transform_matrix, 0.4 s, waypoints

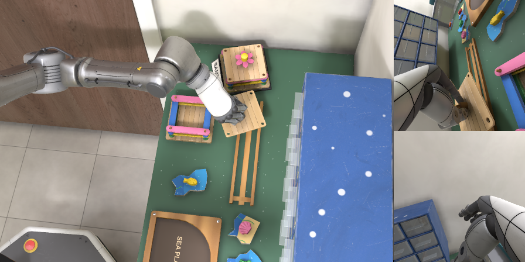R 579 -91 397, 53 58 -62, 81 -56 17, 104, tips 9 -10 133, 25 112 135, 7 113 135, -11 113 131. L 604 454 83, 53 29 -80, -47 88 0, 3, tips 16 -37 133, 17 -64 135, 7 -48 68, -11 -46 61. Base. Camera 649 -185 1348, -10 41 -90, 99 9 -7
right matrix: 0.253 0.813 0.525 0.579 0.595 -0.559 0.578 -0.091 0.763 0.167 -0.625 0.397; gripper: 0.104; thumb: 0.009 -0.010 0.133; index: 0.025 0.112 0.135; middle: 0.007 0.113 0.135; ring: -0.011 0.113 0.131
left matrix: -0.706 -0.468 0.532 0.604 -0.370 0.884 0.286 0.454 -0.604 0.005 -0.797 0.083; gripper: 0.003; thumb: 0.016 -0.037 0.133; index: 0.017 -0.064 0.135; middle: 0.007 -0.048 0.068; ring: -0.011 -0.046 0.061
base: 0.000 0.000 0.000

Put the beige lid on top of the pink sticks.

right matrix: 0.254 0.812 0.525 0.579 0.596 -0.559 0.576 -0.091 0.762 0.166 -0.626 0.397
left matrix: -0.790 -0.189 0.583 0.502 -0.156 0.982 0.107 0.455 -0.593 -0.006 -0.806 0.081; gripper: 0.000; thumb: 0.017 -0.046 0.130; index: 0.019 -0.055 0.132
